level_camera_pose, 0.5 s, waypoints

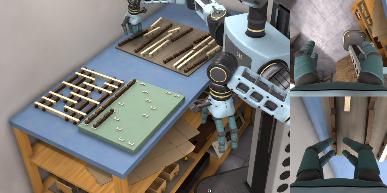R -130 1045 1947, -16 98 15, 69 22 -69, 20, tips 18 -18 131, 19 18 131, -19 17 131, -19 -18 131. L 166 825 913, 0 100 0, -30 0 96, 112, tips 19 65 131, 19 -65 131, -19 -65 131, -19 65 131. Base. Camera 1911, -3 60 80, 100 6 0
R467761737484598515569522431020t500500500i500500500m500500500r500500500 L542706478500600500470500596112t500500500i500500500m500500500r500500500 B500500500

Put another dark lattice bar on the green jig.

R469765748483597516568524430019 L542706478500600500471500596112
